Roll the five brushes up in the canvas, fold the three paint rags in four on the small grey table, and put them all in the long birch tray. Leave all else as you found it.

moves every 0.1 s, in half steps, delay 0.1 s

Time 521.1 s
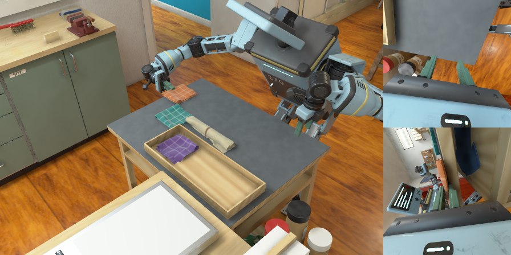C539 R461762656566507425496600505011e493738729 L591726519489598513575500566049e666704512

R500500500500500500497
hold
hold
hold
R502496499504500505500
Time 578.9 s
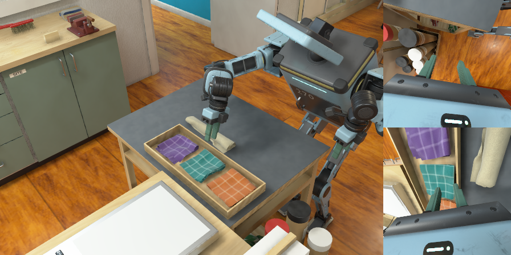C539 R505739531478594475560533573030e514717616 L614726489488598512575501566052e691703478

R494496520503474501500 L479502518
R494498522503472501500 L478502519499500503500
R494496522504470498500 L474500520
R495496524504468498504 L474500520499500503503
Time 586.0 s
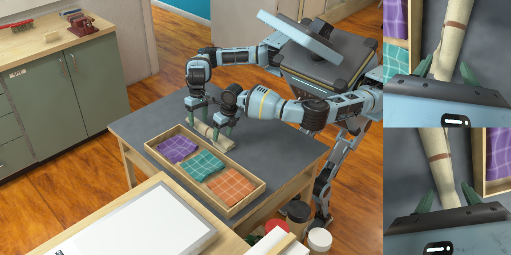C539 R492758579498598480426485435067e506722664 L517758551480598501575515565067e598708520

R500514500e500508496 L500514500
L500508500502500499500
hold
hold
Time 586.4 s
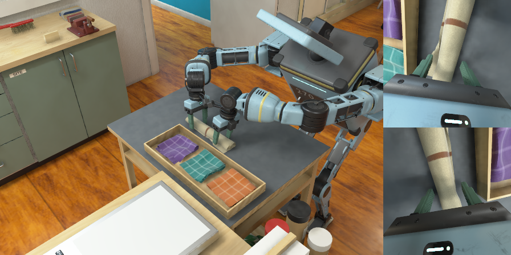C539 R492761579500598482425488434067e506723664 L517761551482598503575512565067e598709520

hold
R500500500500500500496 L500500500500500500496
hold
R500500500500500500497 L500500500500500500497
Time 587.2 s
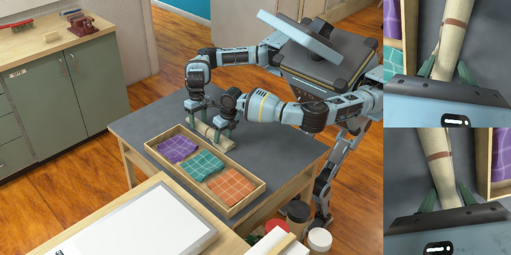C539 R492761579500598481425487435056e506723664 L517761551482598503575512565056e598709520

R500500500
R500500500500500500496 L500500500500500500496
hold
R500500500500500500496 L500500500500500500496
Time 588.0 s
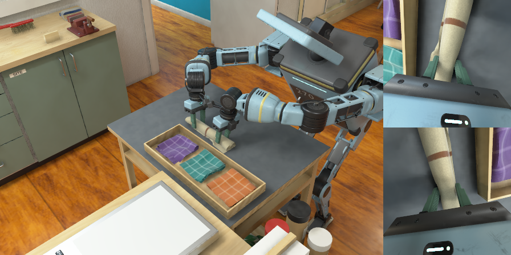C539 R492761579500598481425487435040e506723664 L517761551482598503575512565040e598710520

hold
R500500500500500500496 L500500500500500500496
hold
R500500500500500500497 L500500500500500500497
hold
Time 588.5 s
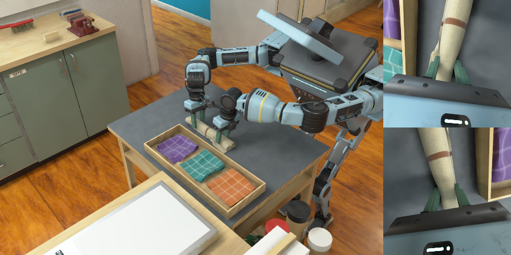C539 R492761579500598481426487434037e506723664 L517761551482598503575512565036e598710520

R500500500500500500496 L500502500500500500496
hold
R499502498500502500496
L497504499500500500496
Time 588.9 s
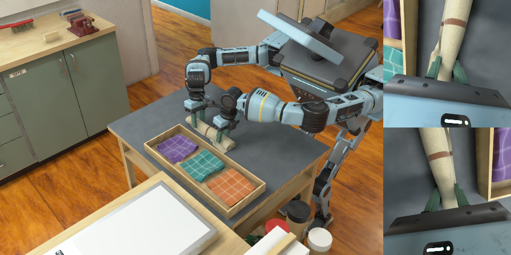C539 R493761579500598482426488434035e506723664 L517761551481598503575513565031e598709520

R500504500500500500496 L499504498499500498496
R500504500500500500505 L500504500499500498496
hold
hold
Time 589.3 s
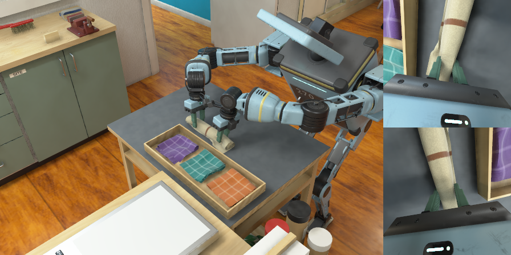C539 R492761579500598482425487435033e506723664 L517761551482598502575512565025e598709520

hold
hold
hold
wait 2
L497504499502498499510
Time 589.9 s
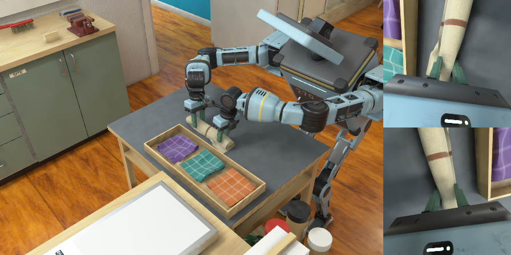C539 R492761579500598482425487435033e506723664 L517761551482598502575512565025e598709520

L497504497502498499521
R499504498500500500505
L497502499500500500511
R499504498500500500505 L499500498501500497500
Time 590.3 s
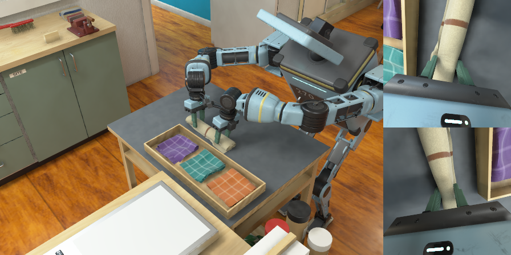C539 R492761579500598482425487435031e506723664 L517761551482598503575512566058e597710520

L499500498
R500510500501500497506 L497502499505502496500
L498504501506502493500
L500504500506500493500
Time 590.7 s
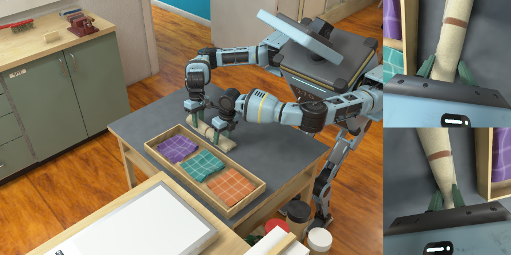C539 R492761579500598481425488435024e506723664 L516761550486599506575507565058e597710522

L500504500505498496503
hold
hold
R500500500 L500500500
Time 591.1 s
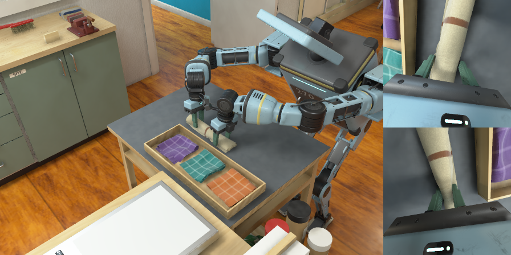C539 R492761579500598481425488435024e506723664 L516762550487599508575504566061e596711523

L500500500500500500496
hold
L500500500500500500496
hold
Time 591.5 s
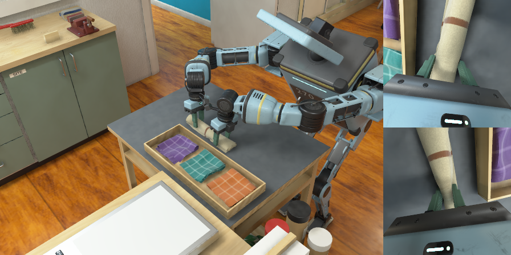C539 R492761579500598481425488435024e506723664 L517762550487599508575504566052e596711523

L500500500500500500497
hold
L500500500500500500496
hold
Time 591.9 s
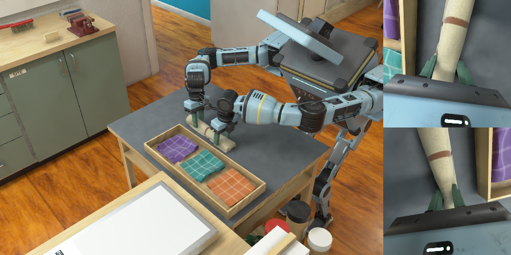C539 R492761579500598481425488435024e506723664 L517762550487599508575504566045e596711523

L500500500500500500497
hold
L500500500500500500497
hold
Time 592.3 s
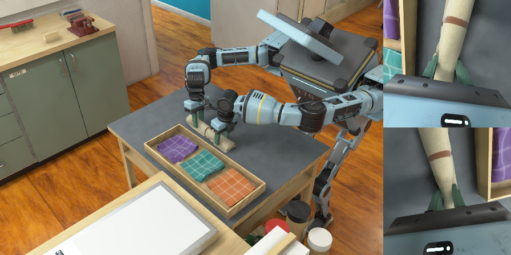C539 R492761579500598481425488435024e506723664 L517762550487599508575504566040e596711523

L500500500500500500497
hold
L500500500500500500497
hold
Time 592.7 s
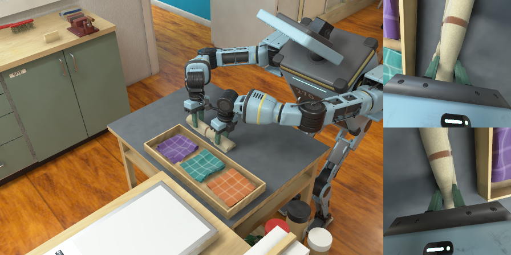C539 R492761579500598481425488435024e506723664 L517762550487599508575504566034e596711523

R500500500500500500507 L500500500500500500496
hold
L500500500500500500497
hold
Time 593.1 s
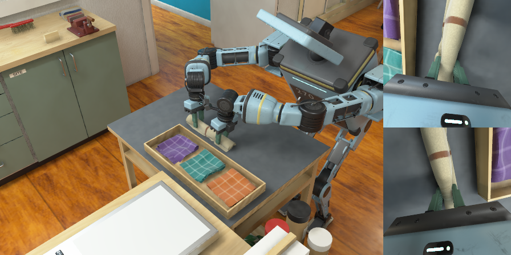C539 R492761579500598481425488435023e506723664 L517762550487599508575504566028e596711523

R500500500500500500506 L500502500500500500496
hold
R500502500500500500506
hold
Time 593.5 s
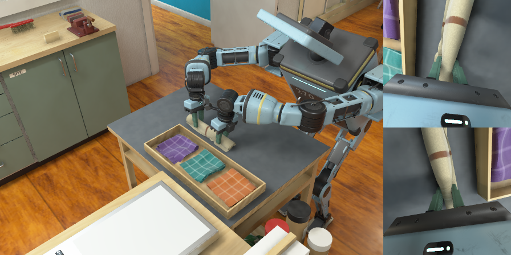C539 R492761579500598481425488435021e506723664 L517762550487599508575504566027e596711523

L500500500500500500496
hold
R504506505502500499506 L502500506500500500496
L499502503500500500500
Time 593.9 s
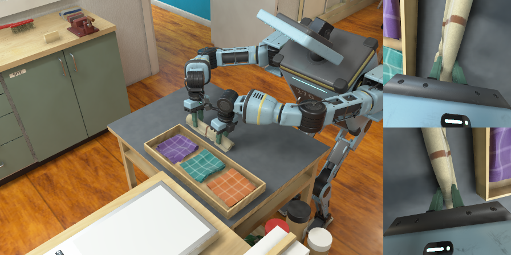C539 R492760579500598481425487435020e506723664 L517762550487599508575505566024e596711522

hold
R502508499
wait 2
R502502499 L498498501
R500498500 L498492501
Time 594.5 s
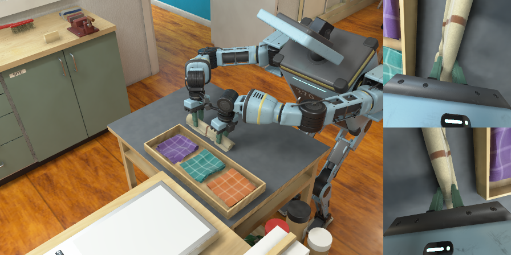C539 R492760579499598481425487435020e506723664 L517762550487599507575505566024e596711522

R499492498 L498488501
R501484497500500500506 L497484499500500500496
R501478497 L499478498
R500474496498500501500 L499472498499500503500
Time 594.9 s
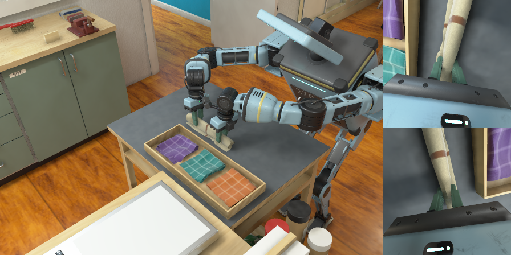C539 R492758579500598481425488435018e506722663 L516759550488599508575504566023e596710523

R500470496496500502500 L499470498497500503500
R499468492497500503500 L497470493497498503500
R499474494499498503500 L498474494499500503500
R504480498498498501500 L502478499499500503496
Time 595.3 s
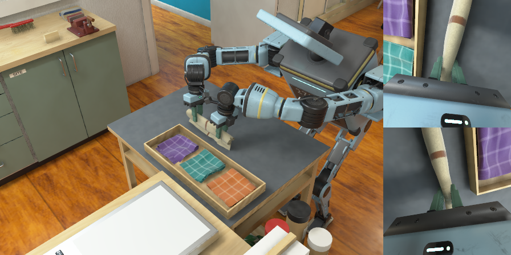C539 R492752577498598480425485435018e506720662 L516753549486599506575507566023e597706523

R505486502 L504486505
L501494502
hold
hold
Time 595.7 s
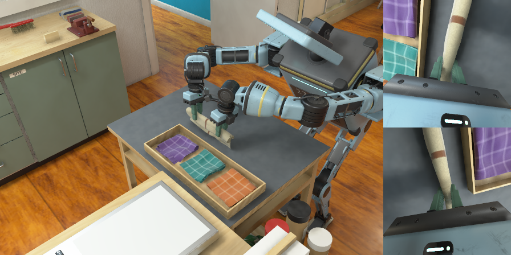C539 R491750577498598479425484435018e506719662 L516751548484599505574509566022e597705522

hold
hold
hold
hold
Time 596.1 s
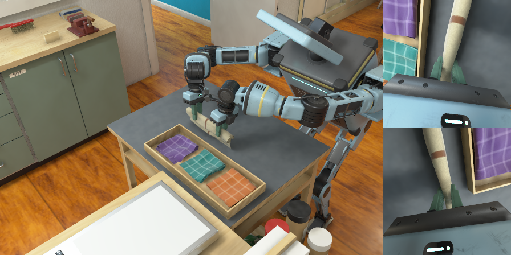C539 R492750577498598479425484435018e506719662 L516751548484599505575508566022e597705522

hold
R508490494501500502507 L507488497500500500500
R511480484499500503500 L510478487498500501500
R514470477497498503500 L510470478497502503500
R514466472497498503500 L513466475498502505500
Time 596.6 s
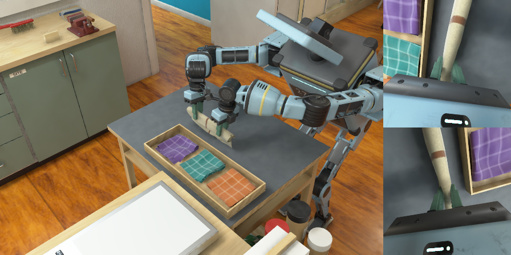C539 R492747575496597478425482436017e505719660 L517748546483599503574510566022e598703521

R516462467495498504500 L515460469496500506500
R517462464495500504500 L514458468496500506500
R515466465495500504500 L513464466495500504500
R513468459494498507507e500480465 L512468462496500506500
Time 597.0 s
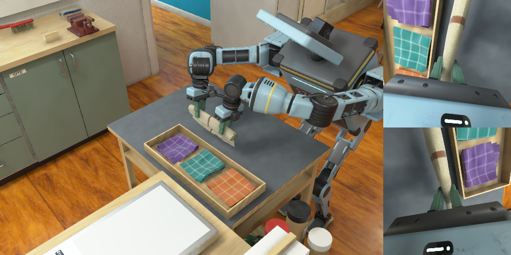C539 R495739568492596475426477436016e505716654 L519740539479598500574515565022e602699515

R507478451494500507500e501482462 L505478452494500507500
R504488444494500507500 L502488445494500507500
R504492444492500508507 L502490445494500507500
R503488442491500508500 L501488443493500509500
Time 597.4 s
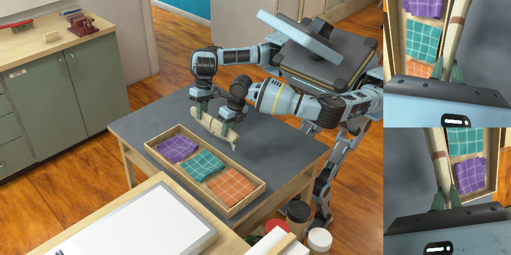C539 R497735557487595471428471437015e505713646 L521736528475597496573522564020e606697510

R502490440492500508500 L500488441493500509500
R501492436493498509500 L499490437493500509500
R498492435493498509500 L496492436494500507500
R497494438492500508500 L495494439494500507500
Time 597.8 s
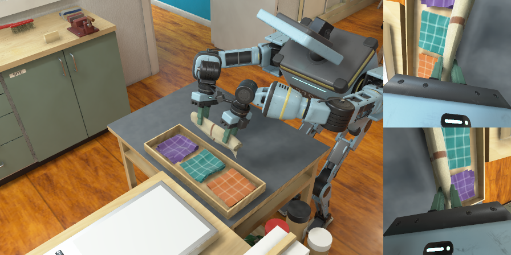C539 R497733544482592466430463439015e507712636 L521734515468594491572530563020e611696504

R496494441492500508500 L494494441493498509500
R492496442492500508500 L491496445493498509500
R487500445492500508500 L486498447494500507500
R482504449492500508500e512492467 L480504450496500506500
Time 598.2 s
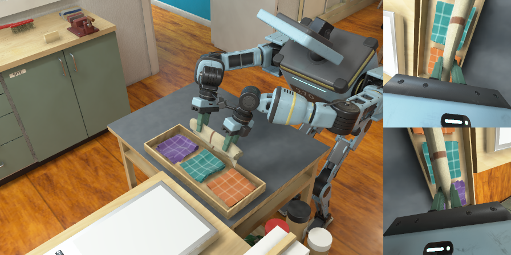C539 R496732531477589461432457441015e510711626 L520732503463592486570537561020e614697500

R478508449494500507500 L476508449494500507500
R475508448494500507500 L473508448494500507500
R474510446494498507500 L473510448494500507500
R472512447494498507500 L471512449494500507497
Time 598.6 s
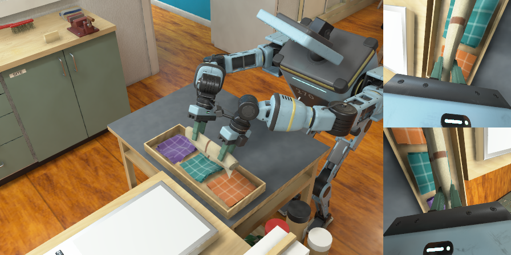C539 R491733520473586458434451443015e513710618 L515734491459590483568542560020e613699501

R471514449494500507500 L470512452495498509500
R475514452494500507500 L471510454497498508500
R476512456494500507500 L475510458496500506500
R478510459493500505500 L477508462496500506500
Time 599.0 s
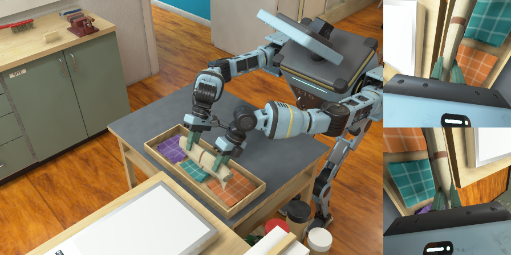C539 R485736508468583454437445445015e520711607 L509737479455587479566548558020e608702506

R480508465495500504500 L480506469
R486506473 L485506476497500503500
R494502485 L491504489
R498500494498498501500 L497500497
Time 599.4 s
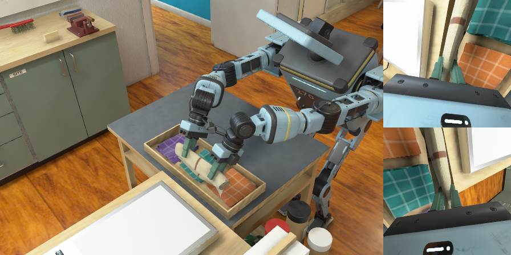C539 R482738503467582453438443446015e524710601 L506739474453585477565551557020e604704511

hold
hold
hold
hold
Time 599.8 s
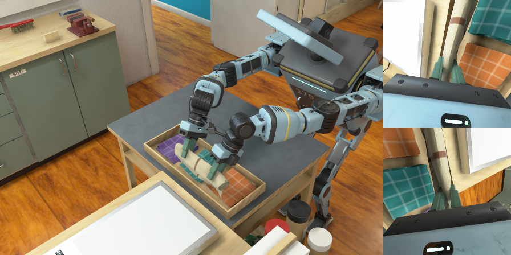C539 R482738503467581452438443446015e524711601 L506738474453585477565551557020e603704512

R502500499
hold
hold
hold
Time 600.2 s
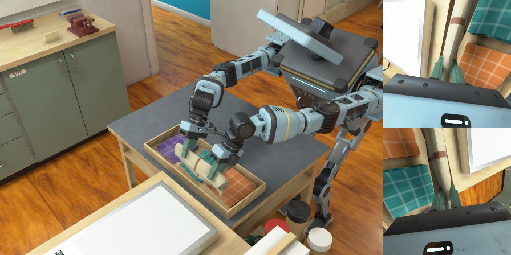C539 R482738503467581452438443446015e524711601 L506738474453585477565551557020e603704512

R498506494499500503500 L495504498499500503500
R492510492497500503500 L491510495
R491514489495500504500 L488514492498500505500
R489516490493500505500 L485516491496500506500
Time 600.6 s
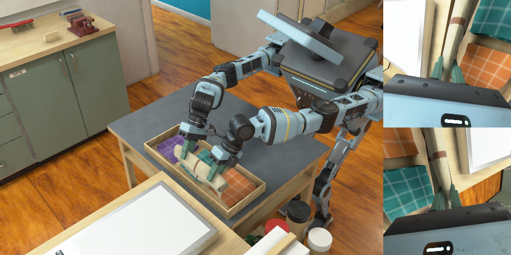C539 R481739502465580451439441447015e524711600 L505740473452584476564552556020e603704513

R491518489494500507500 L487518490496500506500
R492520491 L489518494496500506500
R496520495 L494518496
R501520497 L498520501
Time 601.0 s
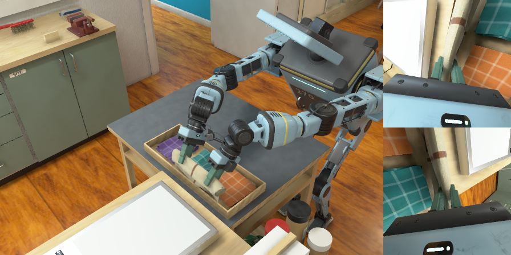C539 R478743500463577449441438449015e524714600 L503744471449582473562557555020e602707513

R503520501 L502520504502500499500
R505520502 L502520506
R507518506501498497500 L505518507502502499500
R509516507 L508516509504502498500
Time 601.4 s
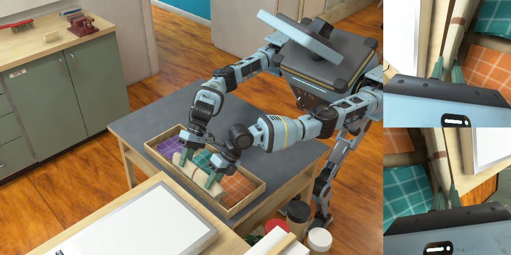C539 R479747500463577449441438449015e524716601 L503748471449582474562556555020e603709511

R512516508503500497500 L511514510503500497500
R513516510503500497500 L512514512503500497500
R515514509503500497500 L511514510504500498500
R513514510503500497500 L511514510504500498500
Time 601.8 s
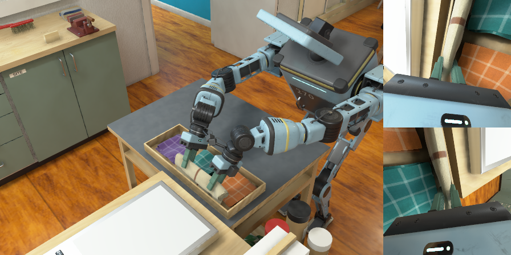C539 R481751502464579450440440448015e522718603 L505751473451584475563554556020e606710507

R511514506e493500509 L510512509503500497500
R509514505501498497500 L506512508503500497500
R507510506502498495500 L505512507504500498500
R507512506 L505512507504500498500
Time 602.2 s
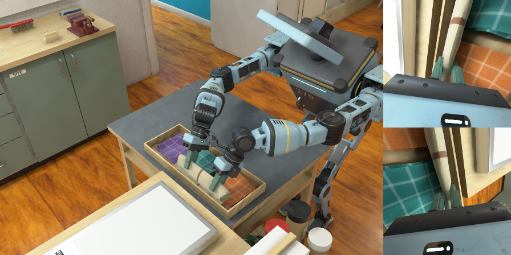C539 R483753504466581452439442446015e521719605 L507754475453585477564551557020e608711505

R508510503501500497500 L504510505504500498500
R505508502 L504508505
R503504501502500499500 L502504504502500499500
hold
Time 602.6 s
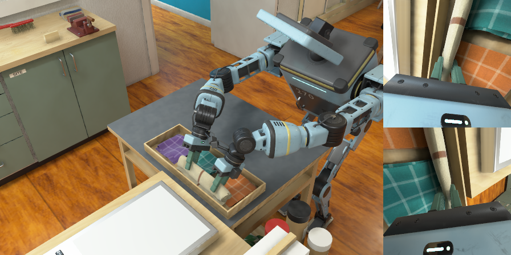C539 R484755505467582453437444446015e520720605 L508756476454586478565550557020e609712504

hold
hold
R499500498500498500509
R498502496500498500510 L497498499
R498502494 L497498497
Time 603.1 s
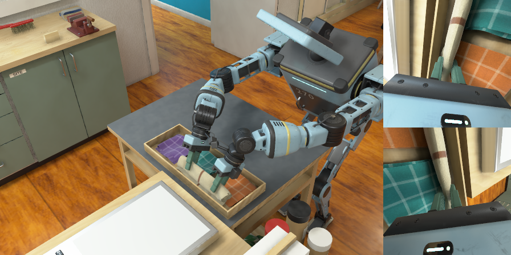C539 R484755505468582453438444445022e521720605 L508756476454586478565549558020e608712504

R494502496500502500497 L498500494500500500504
R494500496 L497500497
R495500498 L497498497500500500506
R495498498500500500503 L497498497
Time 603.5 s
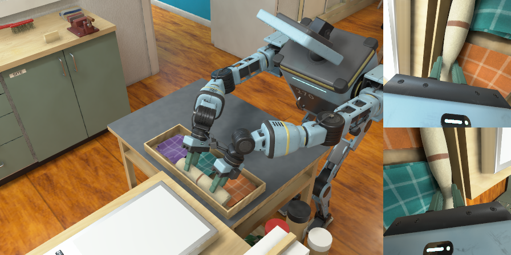C539 R483756504467582453437444445022e522720603 L507756475454586478565549558024e607712505

R494496496500500500507 L497498497500500500504
R496496495 L497496497
R497496497500500500505 L497496497500500500504
R495496498 L497496497
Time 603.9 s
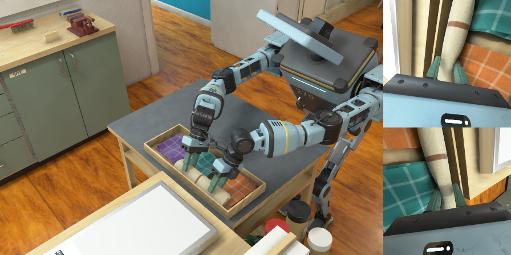C539 R482755503468582453437444445029e523719602 L507755475454586478565549558032e606712507

R495496498498500501504 L497498497500500500504
R497496497 L497498497
R497496497500500500505 L497498497500500500504
L497498497
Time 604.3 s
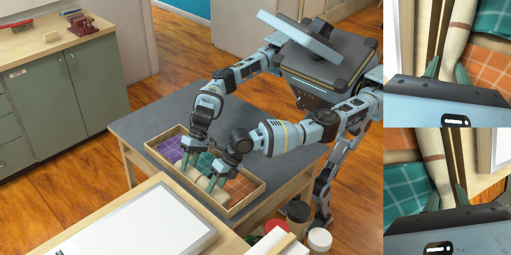C539 R482755502467582453437444446038e523719601 L506755474454586479565549558040e605712509

R499498498
hold
hold
hold
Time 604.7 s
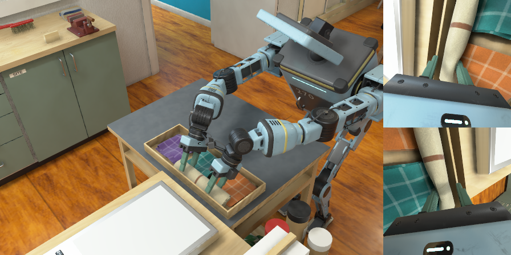C539 R481754502468582453437444446043e524718601 L506754474454586479565549557044e604712510

R503496501 L503496501
R506494504 L506492504
R508490508 L509490507
R509488511500500500506 L510488509500500500505
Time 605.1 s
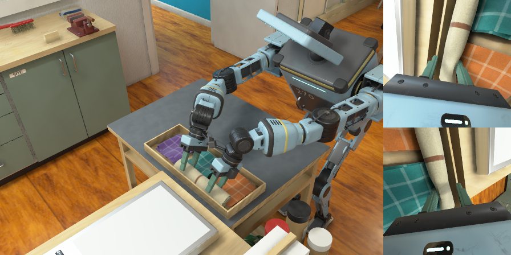C539 R482753502467582453437444446043e523718602 L506753474454586479565549557044e606711507

R512478512 L513478510
R514466511500500500511 L515466513500500500505
R516456513 L517456514
R517452514500500500505 L519452514500500500506
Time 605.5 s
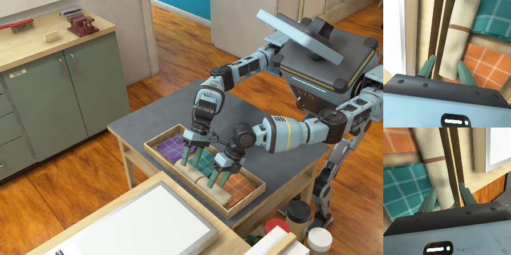C539 R484748505467582453438444446055e521717605 L509749476454586478565550557054e609708503

R518452516 L520454515
R520460520501500497500 L521460517
R518470531 L531470515501500497500
R514480548503500497504e475492543 L545480513503500497503
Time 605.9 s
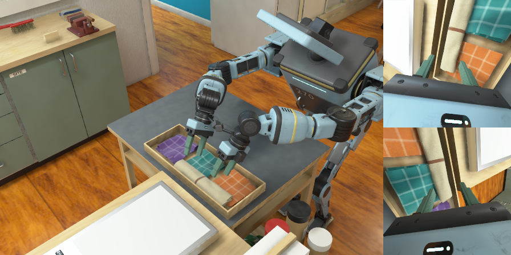C539 R488739508468582453437444446060e518713608 L513739480454586478565550557060e614703499

R515486563505500496500e471490554 L558484512505500496500
R514486572506500493500 L566484511504500494500
R512488582507500491500 L574486509506500493500
R511488589507500491503 L578488510506500493504
